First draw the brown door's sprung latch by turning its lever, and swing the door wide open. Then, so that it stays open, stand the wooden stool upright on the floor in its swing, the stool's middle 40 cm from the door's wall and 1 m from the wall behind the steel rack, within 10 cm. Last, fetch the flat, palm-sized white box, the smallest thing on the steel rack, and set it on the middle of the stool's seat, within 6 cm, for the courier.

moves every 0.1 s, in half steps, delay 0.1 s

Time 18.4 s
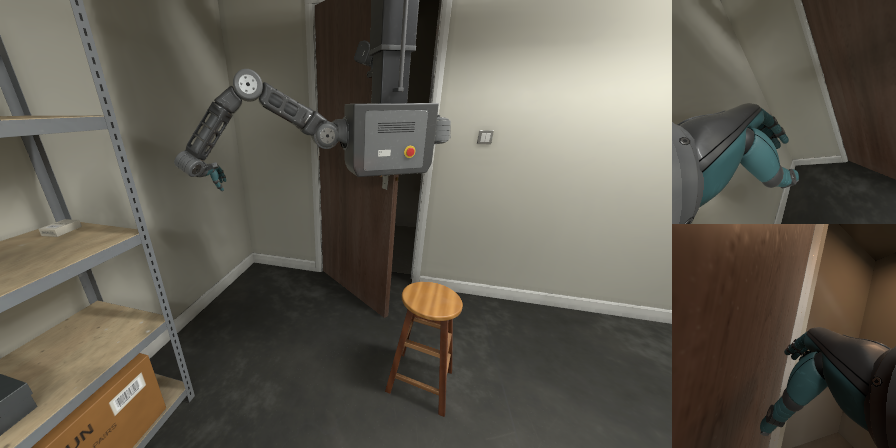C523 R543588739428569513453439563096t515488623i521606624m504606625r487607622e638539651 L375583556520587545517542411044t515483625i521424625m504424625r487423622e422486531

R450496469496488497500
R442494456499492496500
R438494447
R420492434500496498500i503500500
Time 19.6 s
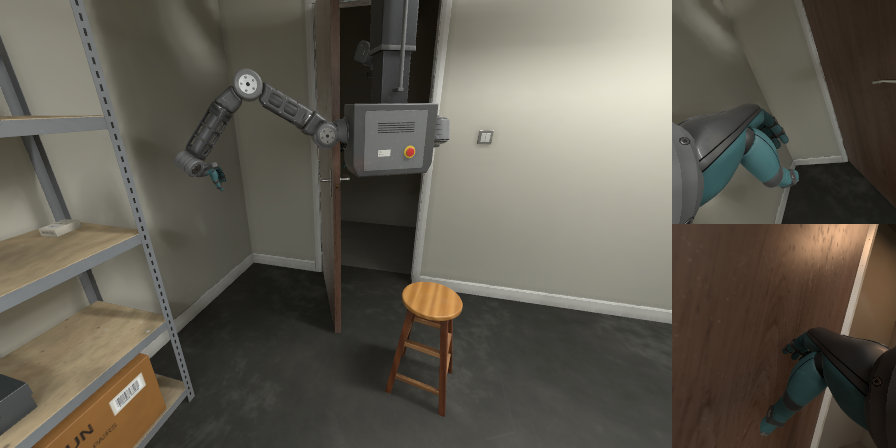C523 R499584713432572509446441561096t515488623i526606624m504606625r487607622e624549653 L375583555520587545517542411044t515483625i521424625m504424625r487423622e422486531

R417492474i495500500
R419492476502500498500
R424494483502502498500
R427492486502502498500
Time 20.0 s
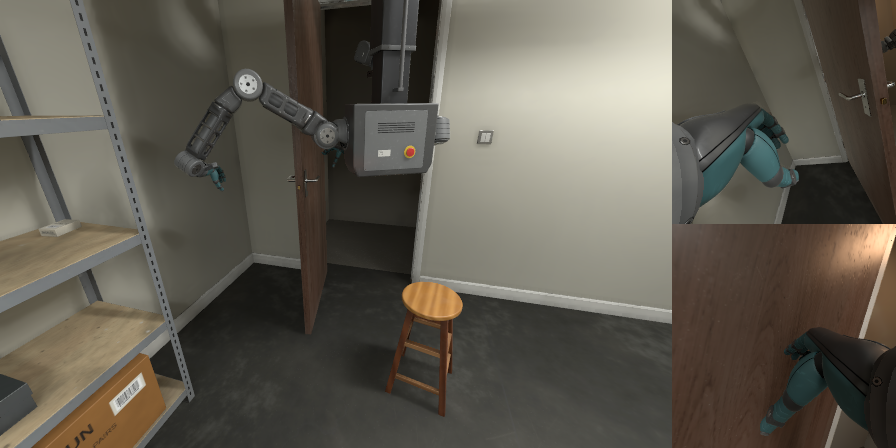C523 R483582708433573511446441560096t515488623i522606624m504606625r487607622e611553653 L375583555520587545517542411044t515483625i521424625m504424625r487423622e422486531

R431492490
R434494493
R440494496502500498500
R444496497
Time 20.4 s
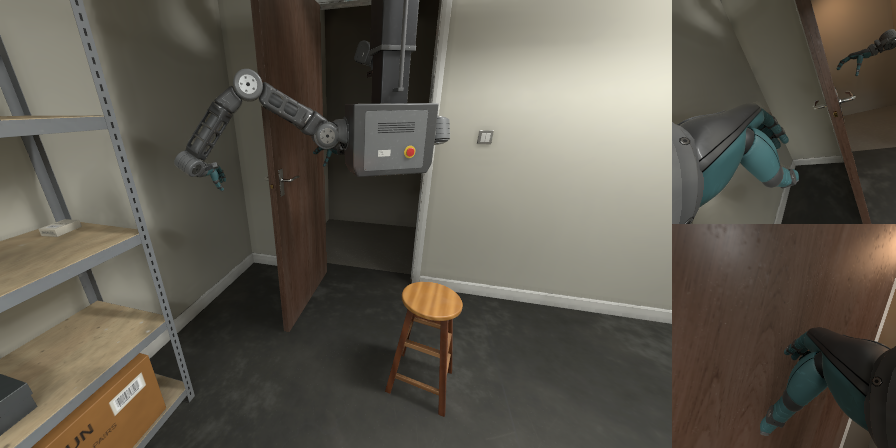C523 R470581707433574511445441560096t515488623i521606624m504606625r487607622e598553653 L375583555520587545517542411044t515483625i521424625m504424625r487423622e422486531

R447494499502502498500
R451496500
R455496501
R459498501500500498500
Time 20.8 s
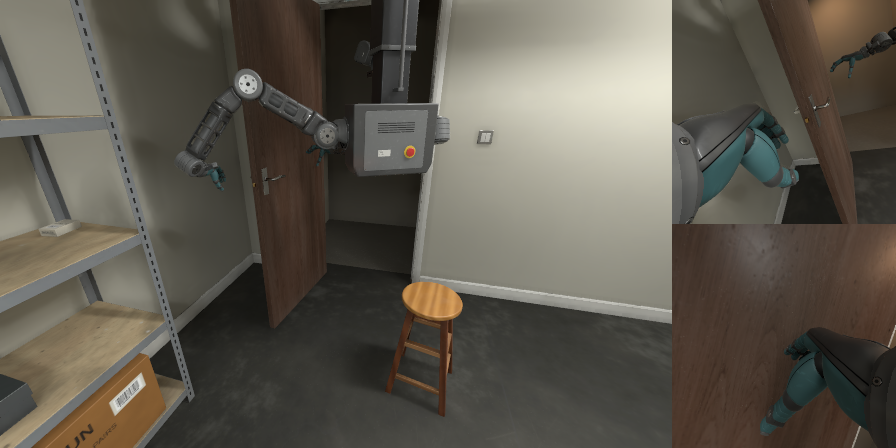C523 R461580707434574513445441560096t515488623i521606624m504606625r487607622e590552651 L375583555520587545517542411044t515483625i521424625m504424625r487423622e422486531

R465496502
R469496503
R475498502
R478498500
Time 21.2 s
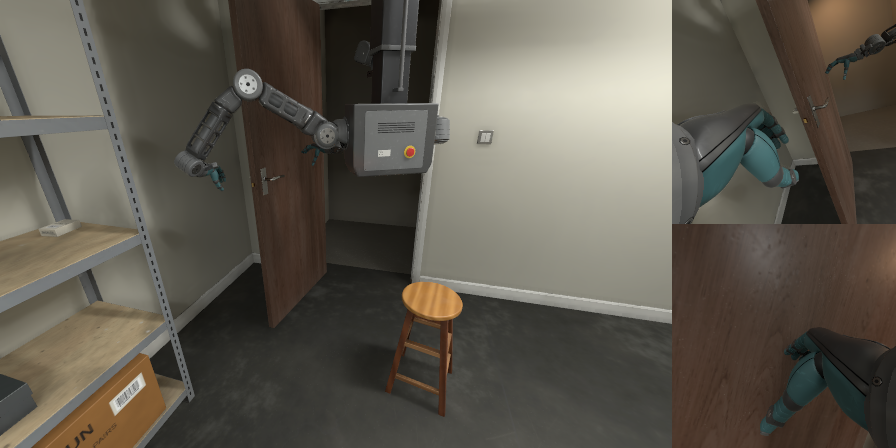C523 R454580708435575513445442560096t515488623i521606624m504606625r487607622e579547649 L375583555520587545517542411044t515483625i521424625m504424625r487423622e422486531

R488500502
hold
hold
R500500500
hold
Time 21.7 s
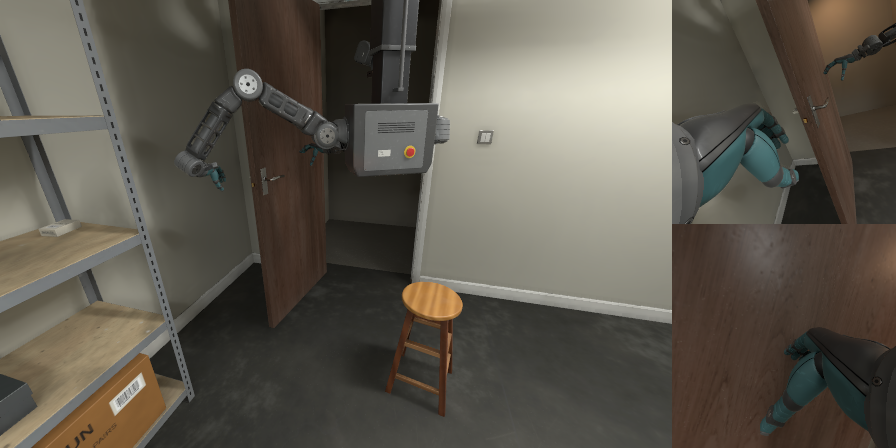C523 R452580708435575513445442560096t515488623i521606624m504606625r487607622e577546648 L376583555520587545517542411044t515483625i521424625m504424625r487423622e422486531

R515500492t500511501i500489501m500488500r500488500 L504510499498496498500t500511500i500489500m500489500r500489500
R543500483498502500500 L514528498497490491500
R575504474490506500500t500514501i500487500m500488500r500489500e596556520 L526550500494484485500m500491500
R592508471477508502500t500504501i500499500m500499500r500495500e609554514 L536566504493480481500
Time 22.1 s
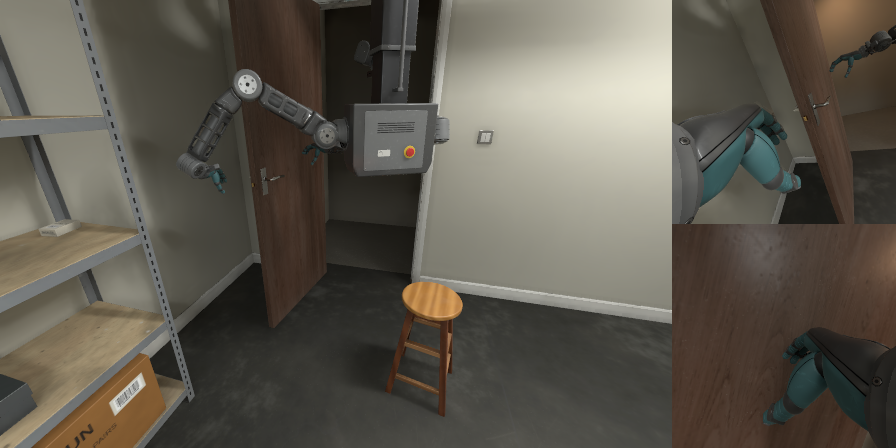C523 R459580705435575512446443562079t515500624i521593625m504594625r488595622e587552650 L378588555522587545525539411064t515493625i521414625m504413625r487413622e421487531

R594514469467510503500t500516501i499492501m500495500r500494500 L538570512494478477500r500499500
R592520469463512502500t500503500i500496500m500495500 L543570519494478475500
R589526466463512502500t500499499i500497500r500497500 L544568526494480475500
R585530465463512504500t500498500m500499500 L548568530494482473500
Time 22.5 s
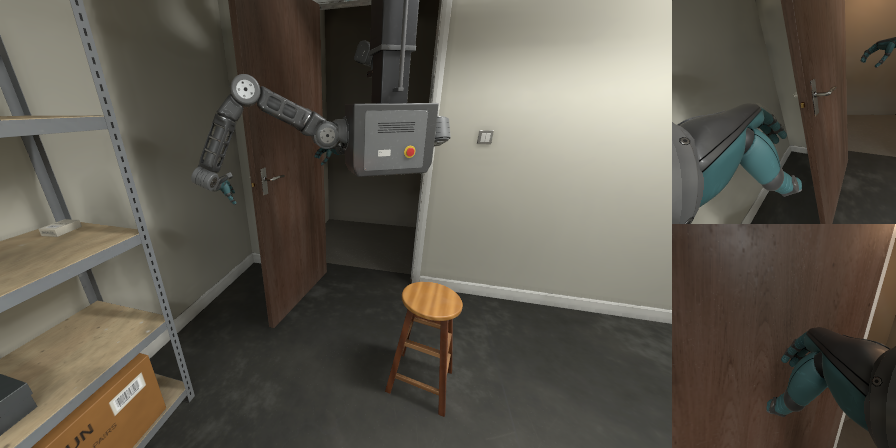C523 R478583698434575500453458578066t515507625i521588626m504589625r488589622e607560651 L387601559530584545543530415066t515494624i521413625m504412625r487412622e419492531

R581534465461512504500t501515499i500493500m500495500r500499500 L547568534496482473500
R577538464461514502500t500501500i500499500m500499500 L547564536498482473500
R571540465463512502500t500507499i500496499m500497499 L545558536500484476500
R560544465467512503500t499492500i500503500m500502500 L543552536500486478500
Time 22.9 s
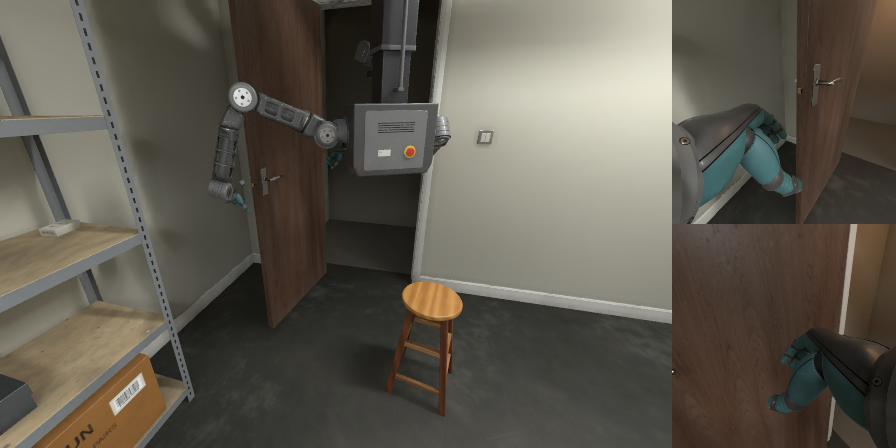C523 R493590690431572487461479590058t515512625i521585626m504586625r488588622e622566647 L397614566540579547558519420066t515494624i521413625m504412625r487412622e415498530

R552542470471510501500i500503500 L536546530499488480500
R541540470475508502500 L532538528499490482500
R533536475480506501500 L526532525500492486500
R526532480484506501500 L523526520500494488500
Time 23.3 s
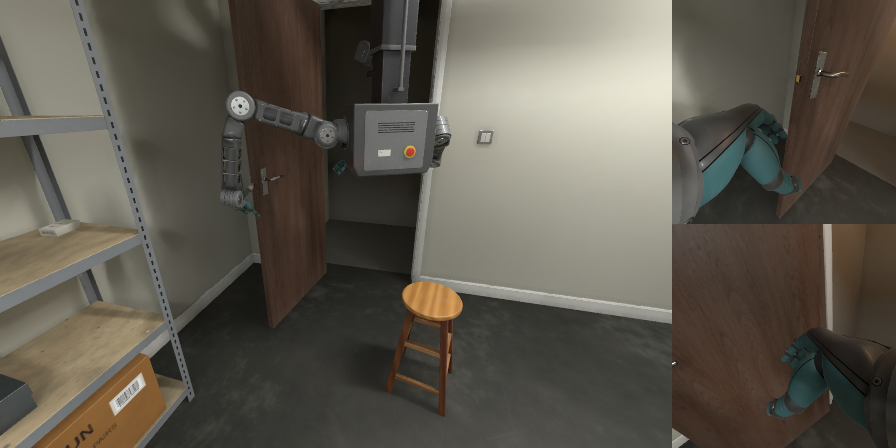C523 R502598684429568479467495594066t515507625i521588626m504588625r488588622e631570643 L404621571546573550565510425066t515494624i521413625m504412625r487412622e413504530

R516522488488504500500 L514518512499496492500
L507508507
R500502498
L500500500500500500500
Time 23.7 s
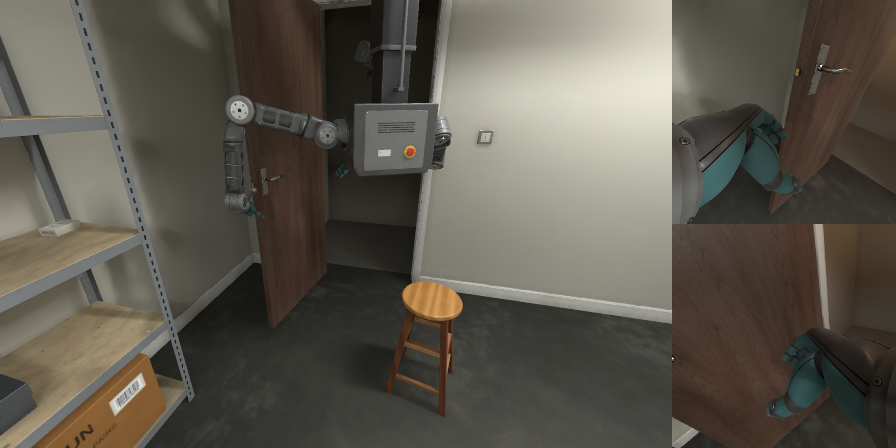C523 R504601682429566477469500595066t515506625i521588626m504588625r488588622e633572641 L406624573548572551567508426066t515494624i521413625m504412625r487412622e413506530

hold
hold
B498497503
B495491509
B492484517
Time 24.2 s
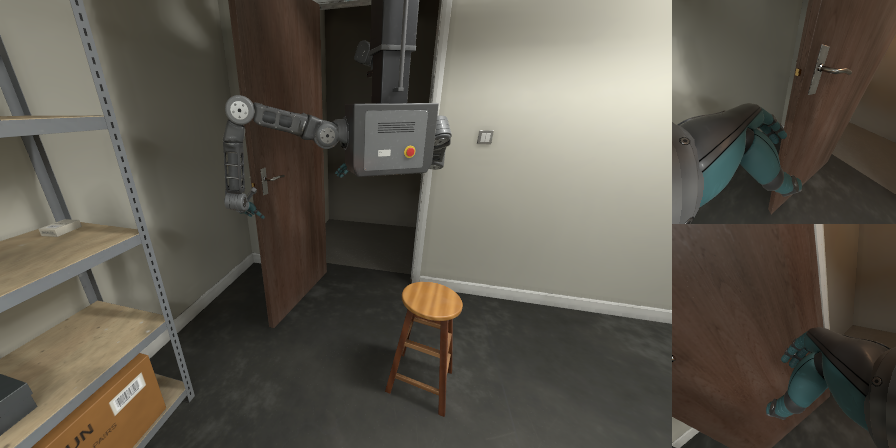C523 R504601682429566477469500595066t515506625i521588626m504588625r488588622e633571642 L406624572548572551567508426066t515494624i521413625m504412625r487412622e414506528

R504500499 B488478524
B483472530
B479466536
B475460542
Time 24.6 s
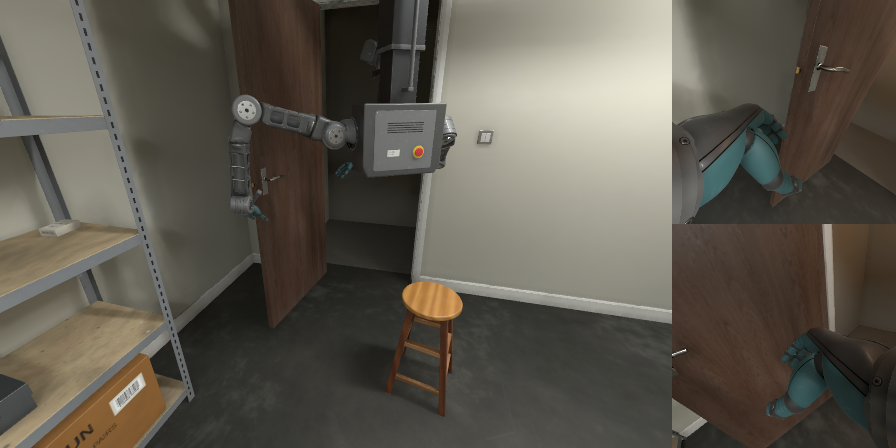C523 R505601675431566472462500593066t515506625i521588626m504588625r488588622e638571644 L415624559544572554572508431066t515494624i521413625m504412625r487412622e428506514

B470455548
B465451553
B461448557
B456447561
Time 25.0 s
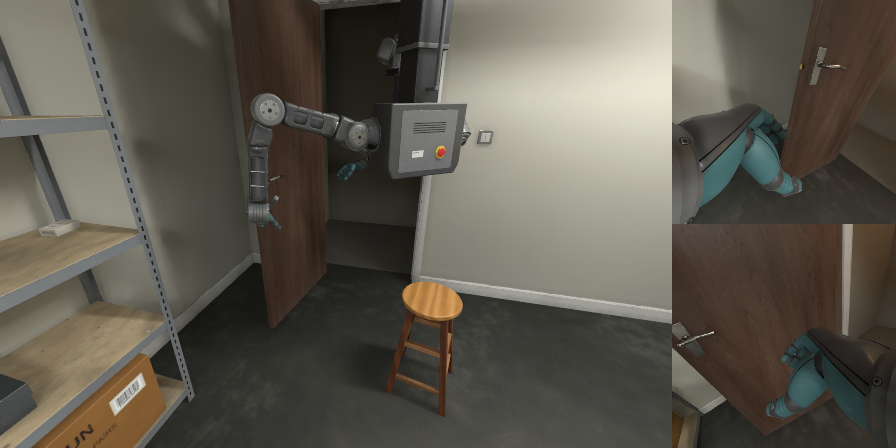C523 R509601663435566464452500588066t515506625i521588626m504588625r488588622e643571647 L433624537538572559579508440066t515494624i521413625m504412625r487412622e448506496

B451446563
L500500498 B447446565
B444447566
B441449567
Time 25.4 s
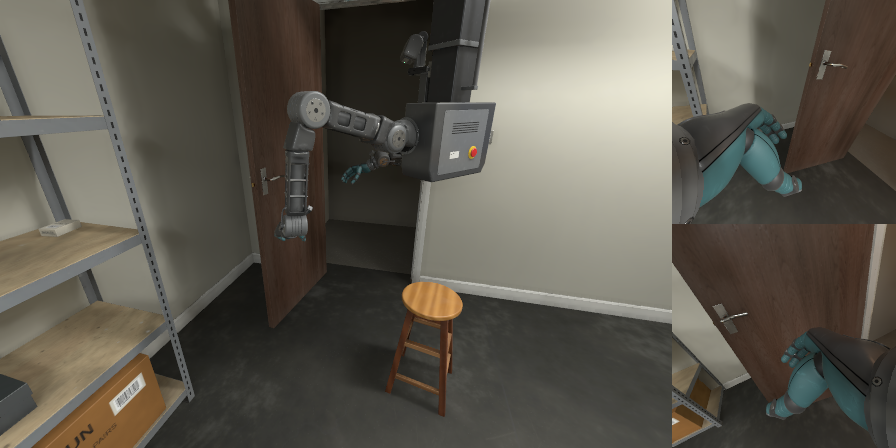C523 R519601637443566452435500576066t515506625i521588626m504588625r488588622e654571648 L469624500525572565590508457066t515494624i521413625m504412625r487412622e497506458

B438452567
B437456566
B437460564
B439465562
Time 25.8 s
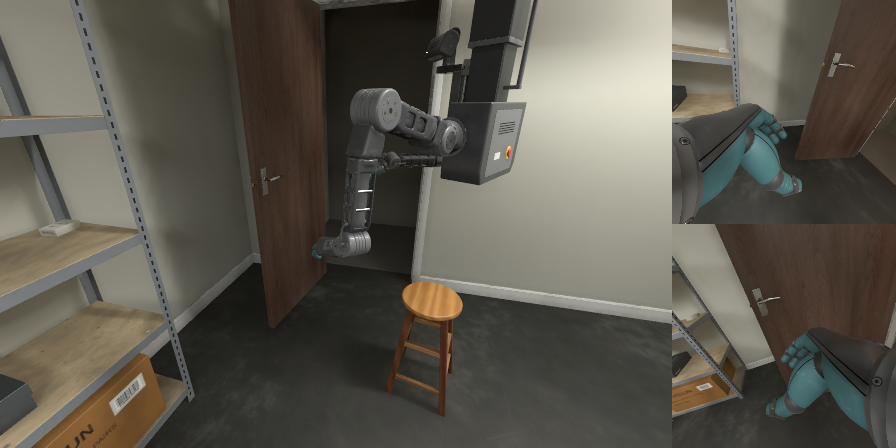C523 R531601610453566442422500563066t515506625i521588626m504588625r488588622e662571645 L508624465513572568596508474066t515494624i521413625m504412625r487412622e542506430

B441470558
B445474554
B449479549
B454483544
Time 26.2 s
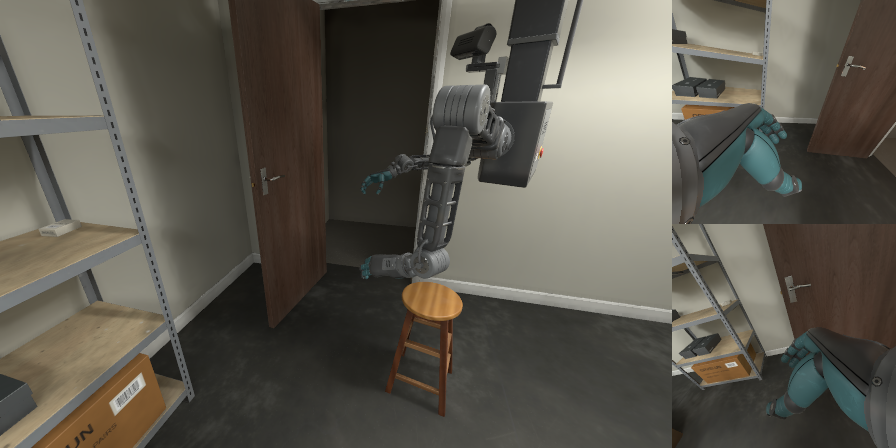C523 R545601585463566435413500550066t515506625i521588626m504588625r488588622e668571640 L544624438502572570599508489066t515494624i521413625m504412625r487412622e582506408

B460487539
B467490533
B474493526
B481495518
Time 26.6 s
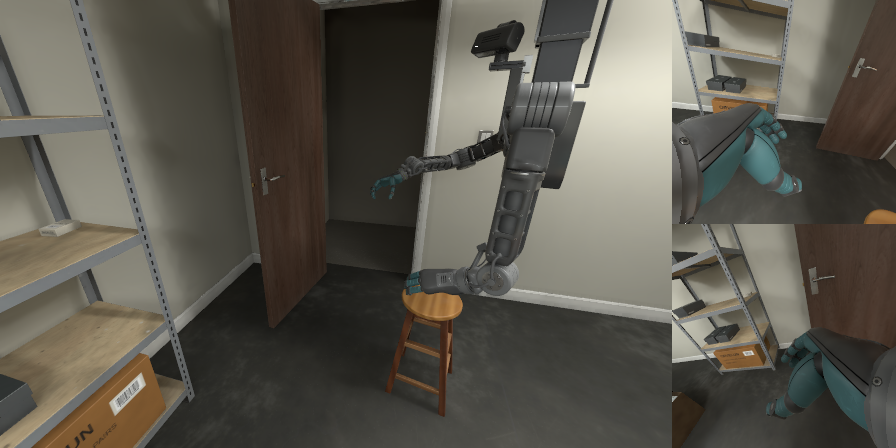C523 R554601567469566432409500541066t515506625i521588626m504588625r488588622e670571635 L569624421495572570600508500066t515494624i521413625m504412625r487412622e607506396

B488497511
hold
hold
hold
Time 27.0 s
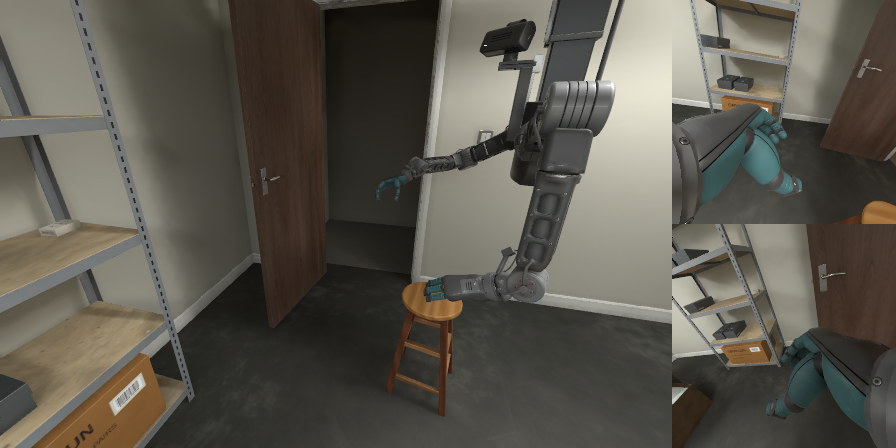C523 R557601562471566431408500538066t515506625i521588626m504588625r488588622e671571634 L576624417493572569600508503066t515494624i521413625m504412625r487412622e612506394

hold
hold
hold
R500506500e500506500 L500506500e500506500
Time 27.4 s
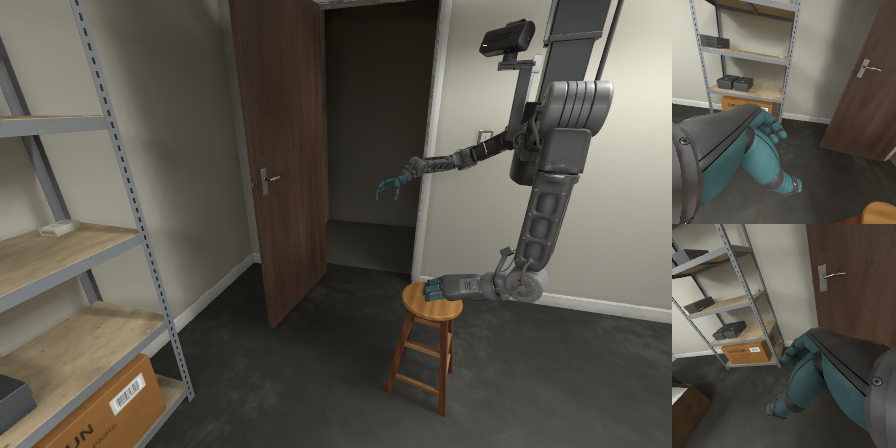C523 R556601563471566431408500538066t515506625i521588626m504588625r488588622e671571634 L575624417493572569600508502066t515494624i521413625m504412625r487412622e612506394

R500516500e500516500 L500516500e500516500
R500528500e500528500 L500528500e500528500
R500538500e500538500 L500538500e500538500
R500548500e500546498 L500548500e500548498
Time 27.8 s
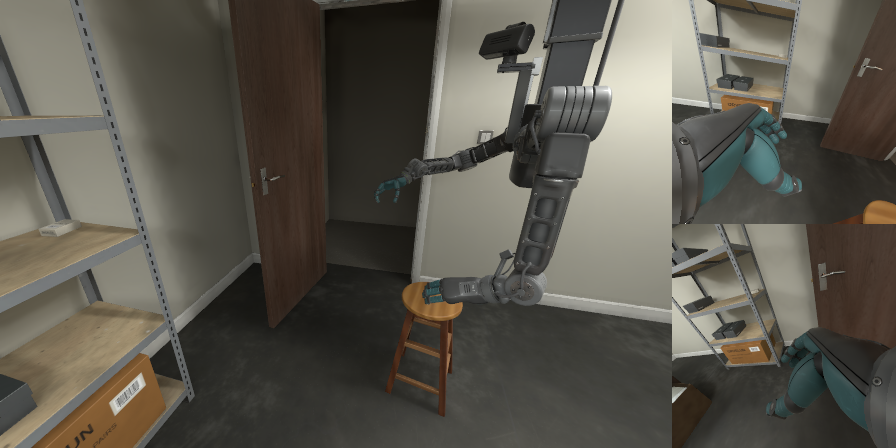C523 R556605563471566431408500538066t515506625i521588626m504588625r488588622e671576634 L575628417493572569600508502066t515494624i521413625m504412625r487412622e612511394

R500554500e500550498 L500554500e498554498
R500552500e500548498 L500552500e498552498
R500548500e500546500 L500548500e500548500
R500548500e500546500 L500548500e500548500
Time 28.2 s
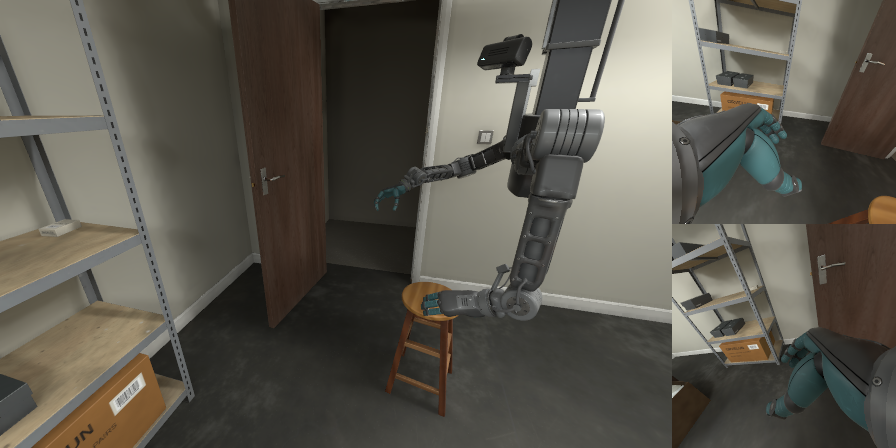C523 R556615563471566431408500538066t515506625i521588626m504588625r488588622e671586633 L575638417493572569600508502066t515494624i521413625m504412625r487412622e612522394

R500548500e500548500 L500548500e500548500
R500544500e500546500 L500544500e500544500
R500544500e500544500 L500542500e500544500
R500542498e500544500 L500542500e500542500
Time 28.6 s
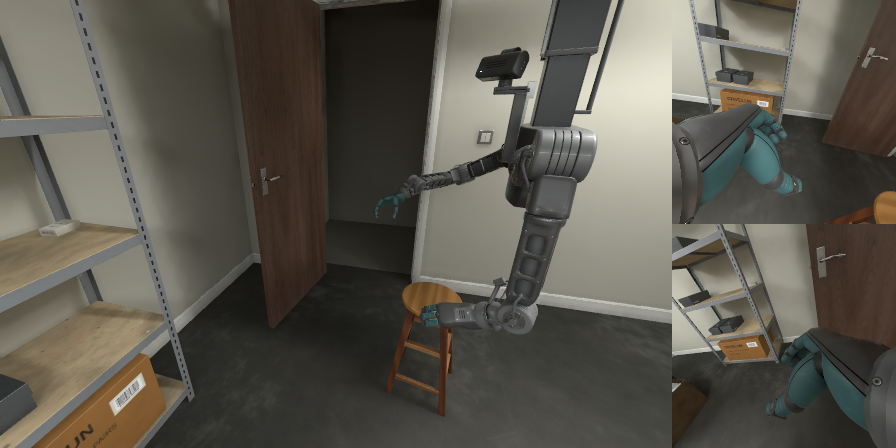C523 R556625563471566431408500538066t515506625i521588626m504588625r488588622e671595633 L575647417493572569600508502066t515494624i521413625m504412625r487412622e612531394

R500546500e500544500 L500546500e500546500
R500542500e500544500 L500542500e500544500
R500544500e500544500 L500544500e500544500
R500544500e500544500 L500544500e500544500
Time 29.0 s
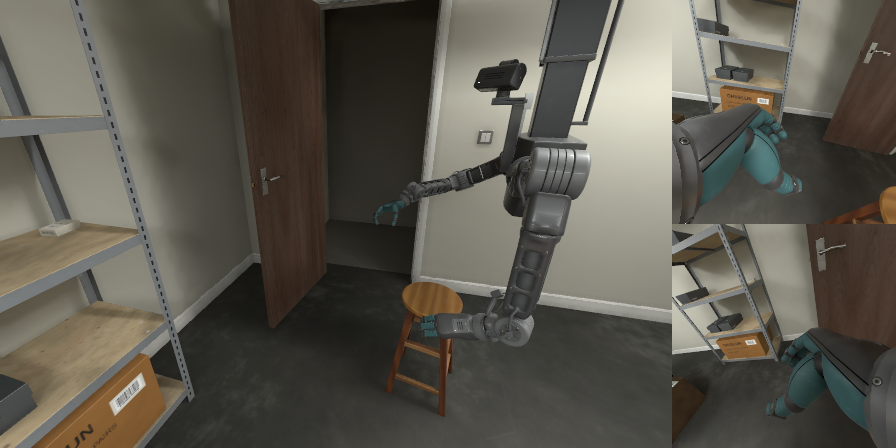C523 R556633563471566431408500538066t515506625i521588626m504588625r488588622e671604633 L575656417493572569600508502066t515494624i521413625m504412625r487412622e612539394

R500546500e500544500 L500546500e500546500
R500542500e500544500 L500542500e500542500
R500542500e500544500 L500542500e500544500
R500542500e500544500 L500542500e500542500
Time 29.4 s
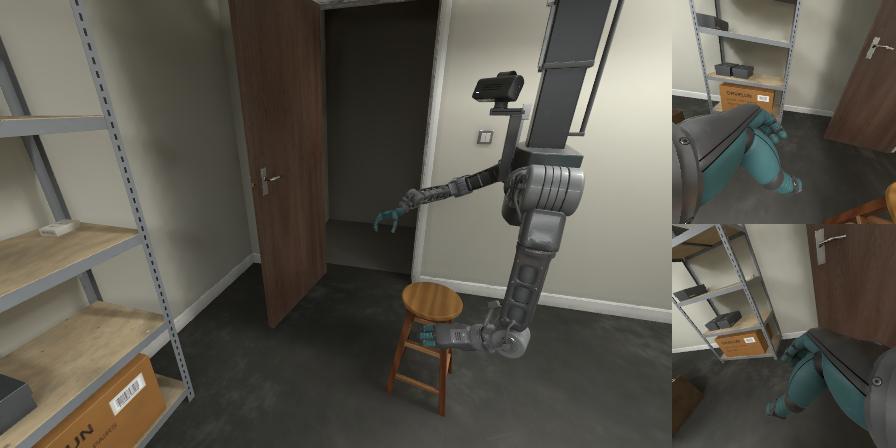C523 R556642563471566431408500538066t515506625i521588626m504588625r488588622e671613633 L575665417493572569600508502066t515494624i521413625m504412625r487412622e612548394

R500544500e500544500 L500544500e500544500
R500544500e500544500 L500544500e500544500
R500540500e500542502 L500540500e500540502
R500530500e497540504 L500530500e501532504
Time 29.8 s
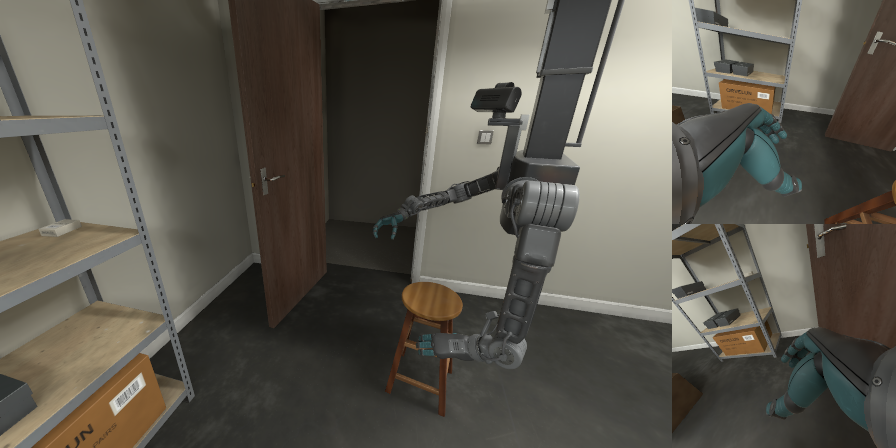C523 R556651563471566431408500538066t515506625i521588626m504588625r488588622e671621633 L575674417493572569600508502066t515494624i521413625m504412625r487412622e612557394

R500518500e499526504 L500518500
R500508500
L498502500
hold
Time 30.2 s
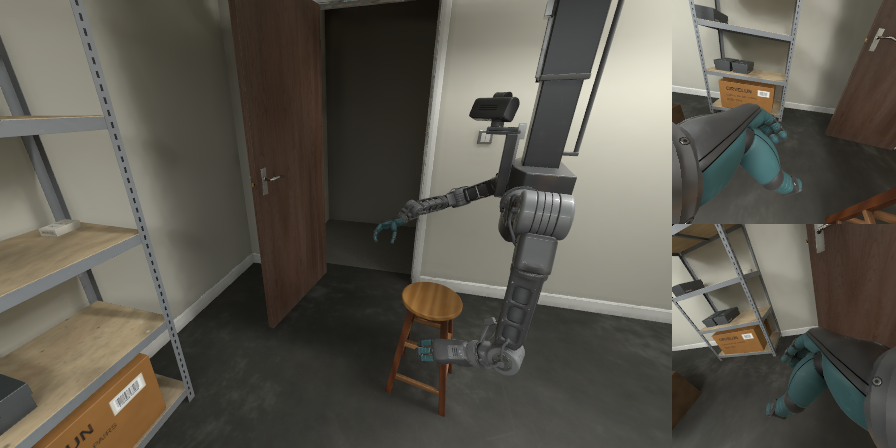C523 R556654563471566431408500538066t515506625i521588626m504588625r488588622e671625634 L575677417493572569600508503066t515494624i521413625m504412625r487412622e612559394

hold
hold
R527520509493504493500 L501510520505496493500
R554538517487510484500 L501520545513492484500
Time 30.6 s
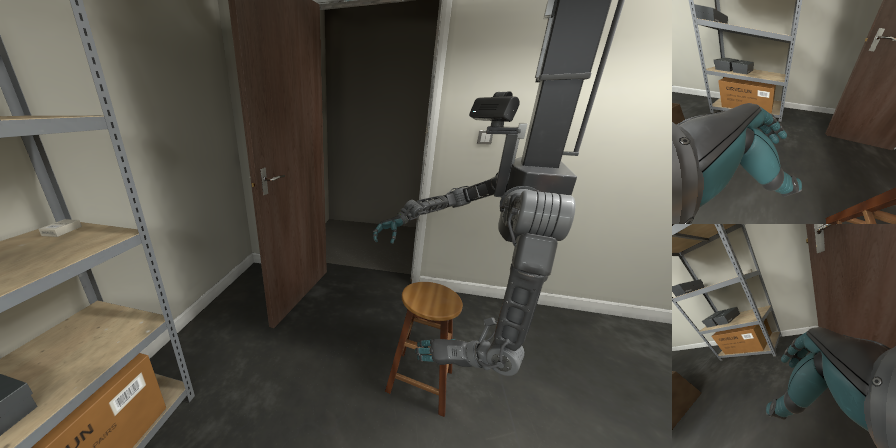C523 R557654563471566431408500539066t515506625i521588626m504588625r488588622e672625634 L575677417493572569600507503066t515494624i521413625m504412625r487412622e612560394

R579556525480516476500 L505532570516488474500
R585558526478518474500 L507542578517486470500
R585562524476518472500 L507546582513486468500
R580558519477516470500 L509548583512488465500
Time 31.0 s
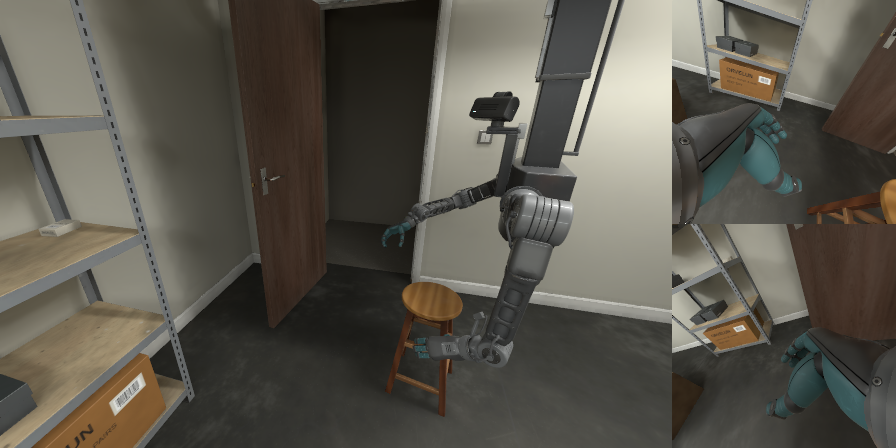C523 R570663566473561426413517546066t515506625i521588626m504588625r488588622e683628637 L576682429498566575599492510066t515494624i521413625m504412625r487412622e611563394

R576556517477518470500 L511548581510490463500
R574552516476518472500 L511548579508490463500
R571550512476518472500 L512544577506490463500
R567548511478518472500 L512540573506490463500
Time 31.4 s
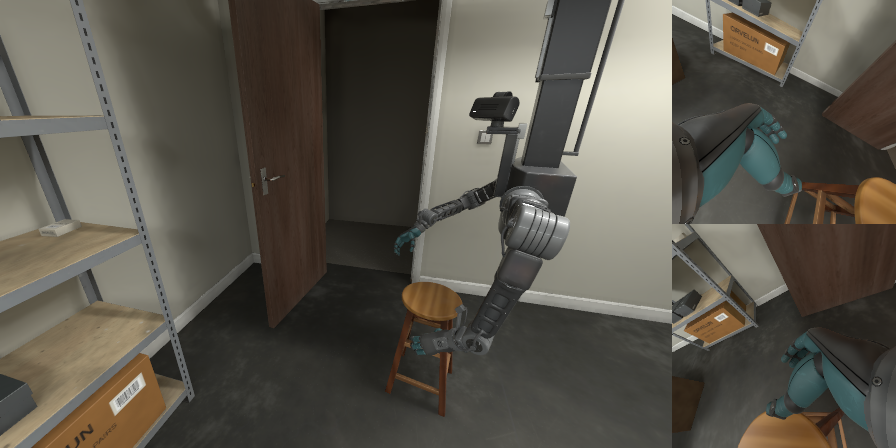C523 R587675570475553419427544551066t515506625i521588626m504588625r488588622e698629640 L579692447509559581592464516066t515494624i521413625m504412625r487412622e610572392

R563546509479518470500 L511536571504492462500
R562542506479520470500 L509532568504492462500
R558538504478520472500 L509526566502494462500
R556536503478520472500 L512522563502494462500
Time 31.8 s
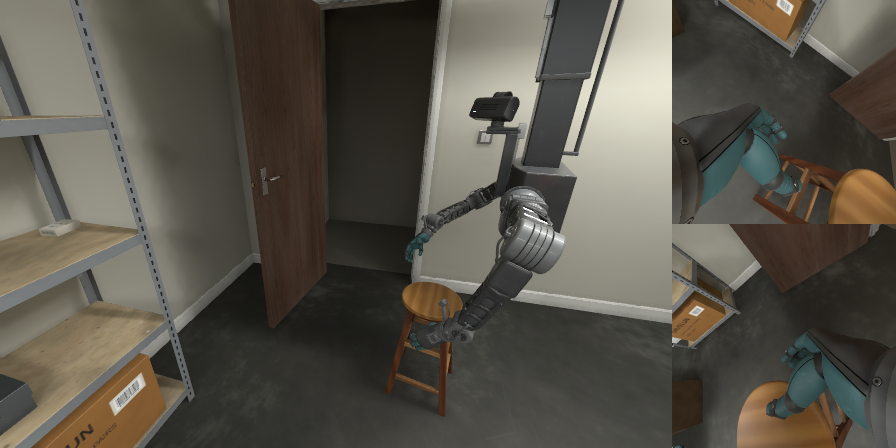C523 R599683571474546415442563552066t515506625i521588626m504588625r488588622e705629641 L581698460518553583580443519066t515494624i521413625m504412625r487412622e609578392

R553534501476518472500 L511518559502494464500
R551534500478518472500 L509516556502494464500
R549532498478520472500 L507510554500496462500
R549528498479520470500 L507504554500496462500
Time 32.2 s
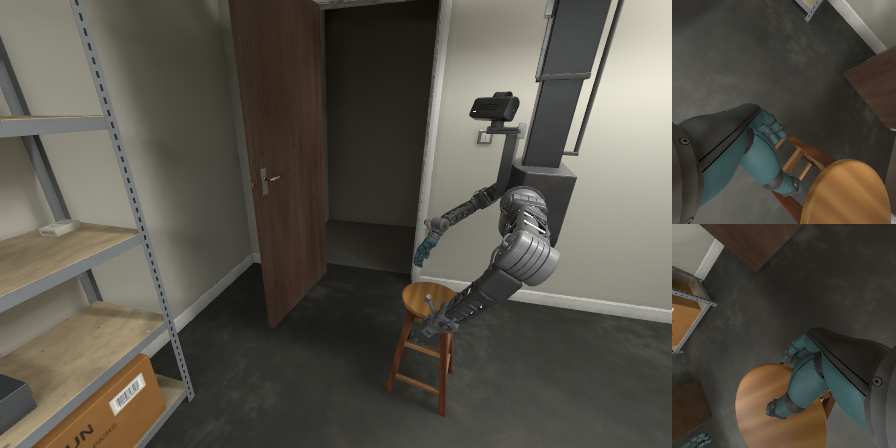C523 R609689571470538412463580547066t515506625i521588626m504588625r488588622e712628641 L584702472527546584562425521066t515494624i521413625m504412625r487412622e608586392

R547526496479520470500 L508500552502496462500
R545524497480520472500 L508498548502496462500
R543522497480520472500 L507494544502496464500
R539518496482518475500 L506492539500498465500
